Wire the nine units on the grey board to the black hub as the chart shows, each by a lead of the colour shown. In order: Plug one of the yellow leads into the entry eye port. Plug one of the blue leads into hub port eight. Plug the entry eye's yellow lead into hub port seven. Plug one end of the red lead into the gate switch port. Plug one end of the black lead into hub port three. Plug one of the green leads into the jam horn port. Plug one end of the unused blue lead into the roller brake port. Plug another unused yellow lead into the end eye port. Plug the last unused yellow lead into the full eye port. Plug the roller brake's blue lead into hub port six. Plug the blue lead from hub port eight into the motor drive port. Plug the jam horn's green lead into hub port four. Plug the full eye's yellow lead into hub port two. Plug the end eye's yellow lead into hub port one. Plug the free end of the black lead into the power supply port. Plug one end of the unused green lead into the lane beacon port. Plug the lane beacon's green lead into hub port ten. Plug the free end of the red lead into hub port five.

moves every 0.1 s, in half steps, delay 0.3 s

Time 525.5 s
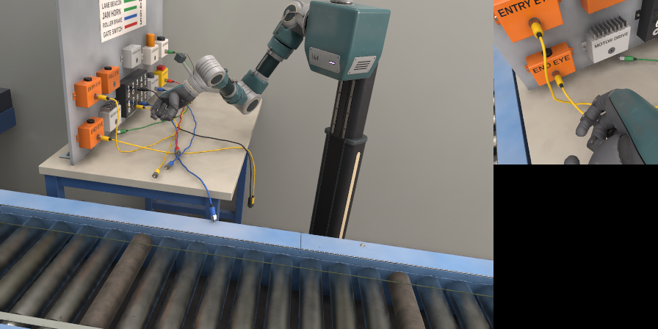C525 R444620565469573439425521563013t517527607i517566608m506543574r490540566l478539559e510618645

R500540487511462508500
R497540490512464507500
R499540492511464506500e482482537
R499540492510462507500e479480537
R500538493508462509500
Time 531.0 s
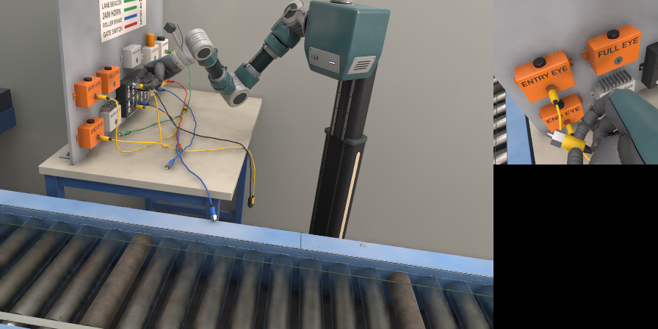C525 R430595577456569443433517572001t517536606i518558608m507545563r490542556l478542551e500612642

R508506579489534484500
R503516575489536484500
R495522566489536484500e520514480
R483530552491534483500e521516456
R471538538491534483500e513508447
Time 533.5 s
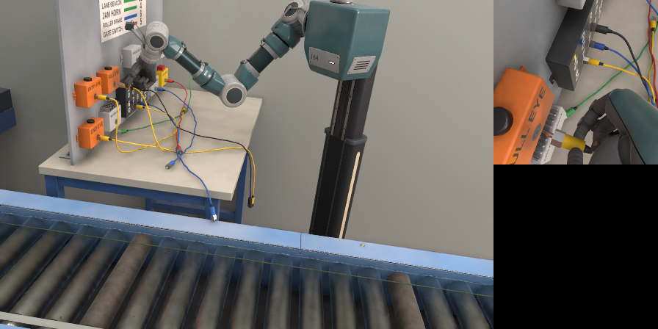C525 R409609611445576466509547588001t517536606i518559608m507545563r490542556l478542551e498609629

hold
R503498500500500497500
R496494499498496486500
R490490500497492475500e465464481
R492492501497492480500e472470481
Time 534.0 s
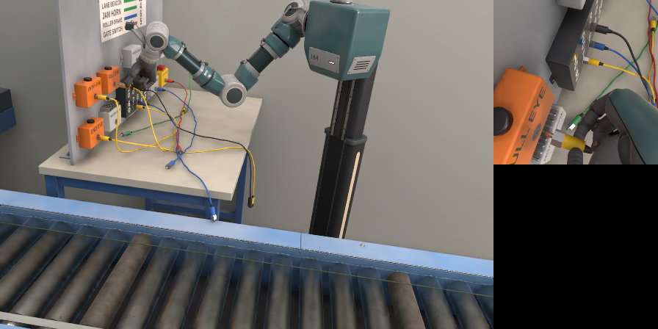C525 R409609611445576465510547588001t517536606i518559608m507545563r490542556l478542551e498609629

R501496498499496492500
hold
hold
hold
hold
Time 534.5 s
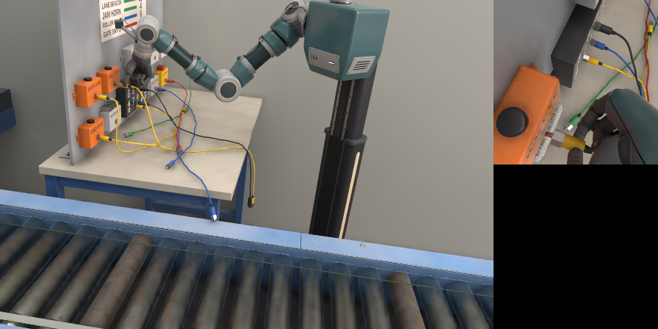C525 R408609611456582462511547588001t517536606i518559608m507545563r490542556l478542551e493604626

hold
hold
hold
hold
hold
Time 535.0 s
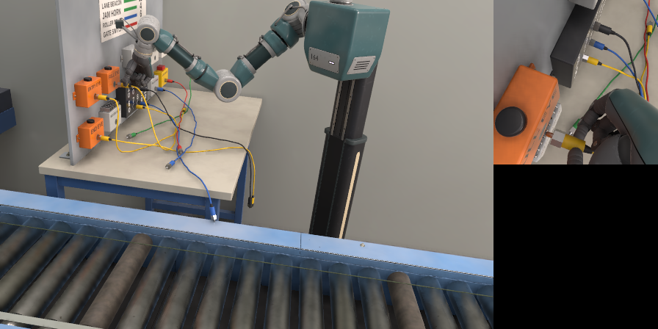C525 R408609611456582462512547588001t517536606i518559608m507545563r490542556l478542551e493604626

hold
hold
R503498500
Rt506528479i508470474r500501499
R500498500
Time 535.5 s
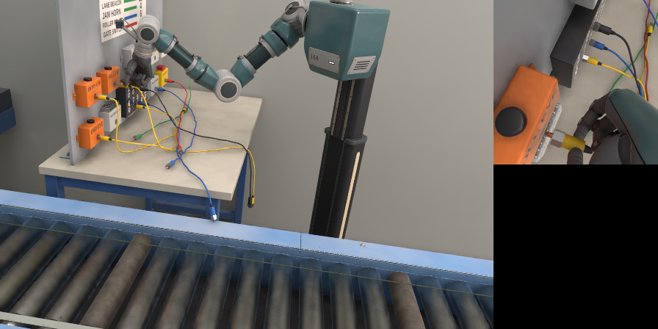C525 R408609611456582462512547588001t517536606i518559608m507545563r490542556l478542551e493604626

R496498502
R493498502
R493498502
R492498501
R490498500500500500500
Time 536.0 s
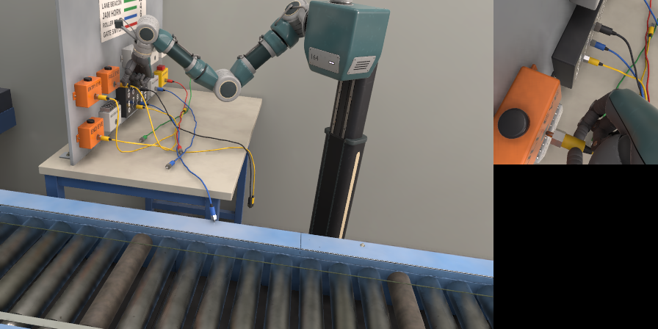C525 R407609611456582462512547588001t517536606i518558608m507545563r490543556l478542551e493603626

R490500500
hold
hold
R494498501500500500500
hold
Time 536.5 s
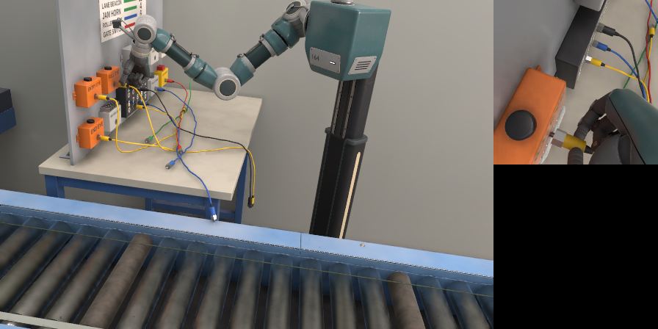C525 R406609611457582462512547588001t517536605i518559608m507545563r490543556l478542551e492602626

hold
R493498502
R490498503
R488498503
R488498503
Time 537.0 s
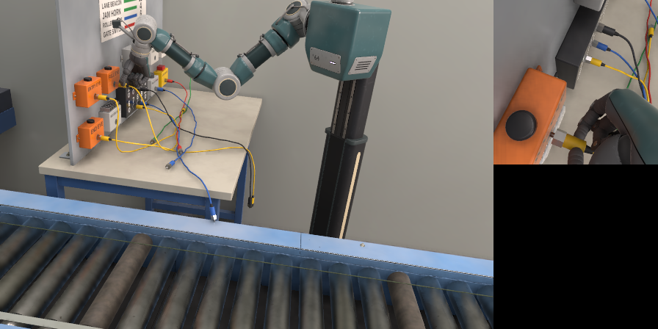C525 R406609611457582462512547588001t516536605i518559608m507545563r490543556l478542551e492602626

R484496501
R483496499t507528479i508470476
hold
R489498502
hold
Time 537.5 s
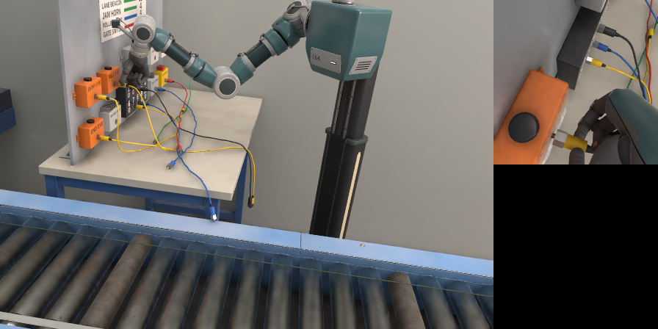C525 R404609611457582462512547588000t516537605i518559608m507545563r490543556l478542551e491601626

hold
hold
hold
hold
R496500502t503515491i504482490
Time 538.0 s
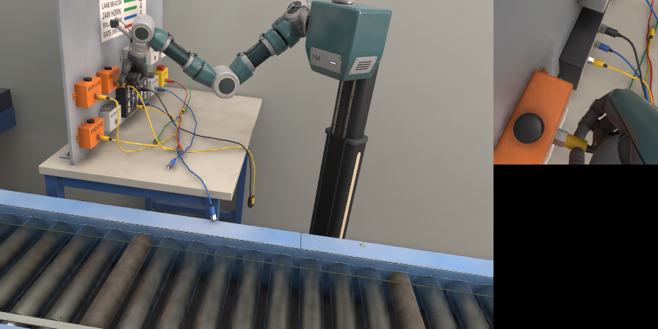C525 R404609611457582462512547588000t516537605i518560608m507545563r490543556l478542551e491601626

R500502503t501500500i500499500
R500502503t500499500i500501500
Rt500499500i500502500
R503500502t500499500i500502500
R509496502t500498500i499502500
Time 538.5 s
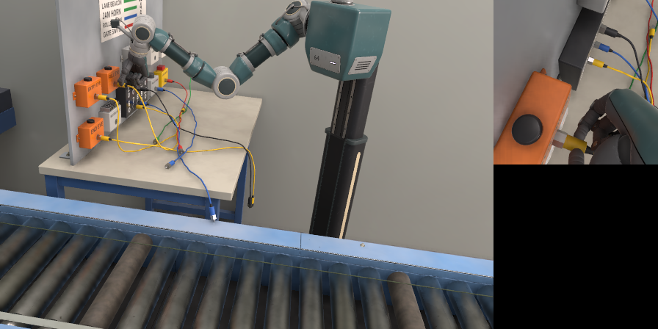C525 R404609612456582462512547588003t515535606i518560608m507545563r490543556l478542551e491601626

R515490504t500496500i499504500
R518482506i499503500e504502495
R523472510i500501500m500500501r500500501e514498455
R526468509t501499500m500499505r500499502l500499501e519494432
R521478506t502500500m500498507r500498506l501498505e513494450
